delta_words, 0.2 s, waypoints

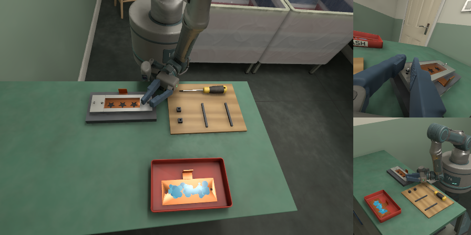R -55 551 401, -50 5 -86, -86 0 50, 16. Base. Camera 604, 9 85 52, 99 -11 0

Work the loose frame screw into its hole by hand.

R right 0 tipaway 0 close 9 B500500500
